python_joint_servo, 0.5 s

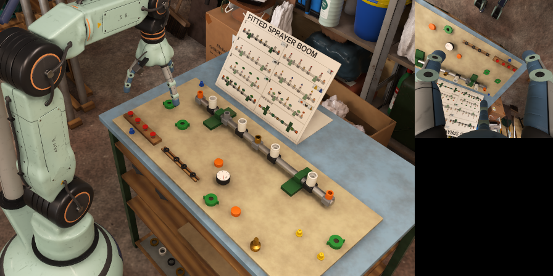R joints -18 -10 104 -2 78 -72, 335 97 337, 0 0 -100, 0 100 0, 142, tips 0 -82 147, 71 41 147, -71 41 147. Torso joints 280. Base. Camera -163 -733 1104, 44 55 -71, 78 -63 0
arm.servo_j([-0.312, -0.167, 1.815, -0.043, 1.369, -1.252])
arm.gripper.move(0.142)
arm.move_thumb(0.000, -0.082, 0.147)
arm.move_index(0.071, 0.041, 0.147)
arm.move_middle(-0.071, 0.041, 0.147)
torso.move(0.280)
base.move(0.000, 0.000, 0.000)

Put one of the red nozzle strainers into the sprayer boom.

arm.servo_j([-0.308, -0.163, 1.811, -0.040, 1.369, -1.257])
base.move(0.010, -0.002, 0.026)
